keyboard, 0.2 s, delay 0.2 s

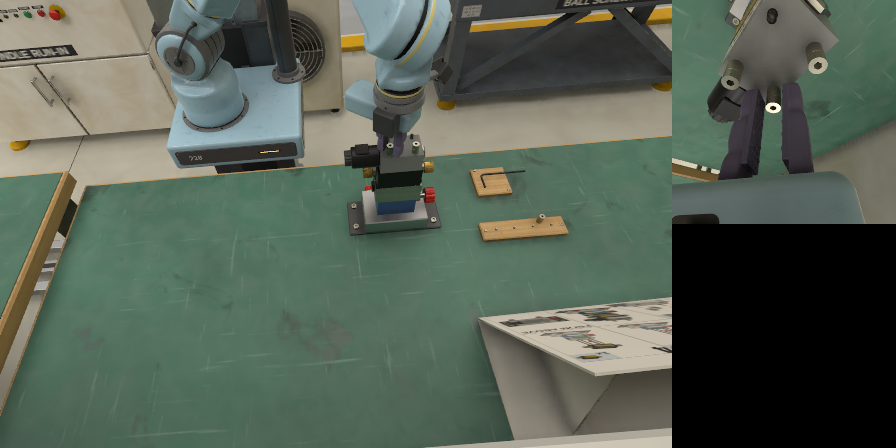R 67 439 435, 1 100 0, 83 -1 -56, 16. Base. Camera 654, -5 83 56, 100 5 0

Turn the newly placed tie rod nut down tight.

> w3 q26
